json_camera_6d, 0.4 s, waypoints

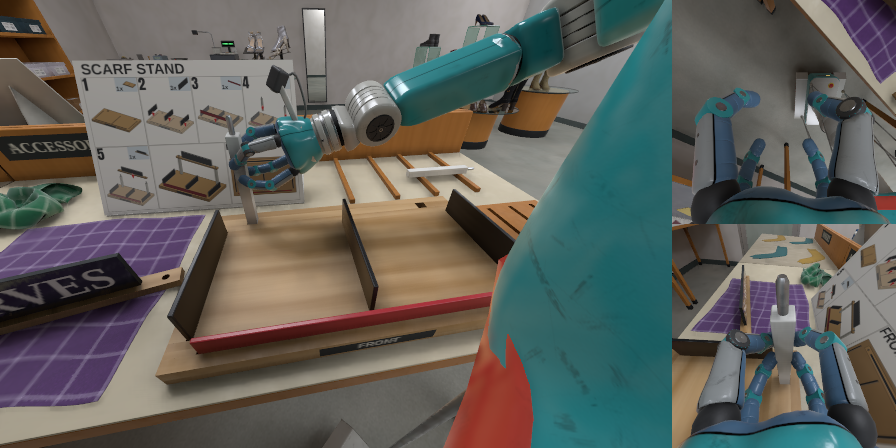R -146 -88 350, -93 35 9, 9 1 100, 22, tips 0 -17 121, 17 0 121, 0 18 123, -18 0 122. L -447 119 -67, 0 79 62, -5 -62 79, 70, tips 0 42 123, 42 0 123, 0 -42 123, -42 0 123. Base. Head -48 38. Camera 284, 0 -79 -62
{"right": {"position": [-0.146, -0.088, 0.350], "rotation": [-0.343, -0.938, 0.039, 0.094, 0.007, 0.996], "gripper": 0.022, "thumb": [0.000, -0.017, 0.121], "index": [0.017, 0.000, 0.121], "middle": [0.000, 0.018, 0.123], "ring": [-0.018, 0.000, 0.122]}, "left": {"position": [-0.447, 0.119, -0.067], "rotation": [-0.999, 0.030, -0.038, -0.049, -0.617, 0.786], "gripper": 0.070, "thumb": [0.000, 0.042, 0.123], "index": [0.042, 0.000, 0.123], "middle": [0.000, -0.042, 0.123], "ring": [-0.042, 0.000, 0.123]}, "base": [0.000, 0.000, 0.000], "head": [-0.839, 0.664]}

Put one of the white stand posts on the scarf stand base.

{"right": {"position": [-0.152, -0.086, 0.358], "rotation": [-0.376, -0.923, 0.087, 0.124, 0.043, 0.991], "gripper": 0.007, "thumb": [0.000, 0.008, 0.104], "index": [-0.018, 0.002, 0.094], "middle": [-0.002, -0.022, 0.084], "ring": [0.021, 0.001, 0.086]}, "left": {"position": [-0.447, 0.119, -0.067], "rotation": [-0.999, 0.030, -0.038, -0.049, -0.617, 0.786], "gripper": 0.070, "thumb": [0.000, 0.041, 0.123], "index": [0.042, 0.000, 0.123], "middle": [0.000, -0.042, 0.123], "ring": [-0.043, 0.000, 0.123]}, "base": [0.000, 0.000, 0.000], "head": [-0.838, 0.664]}
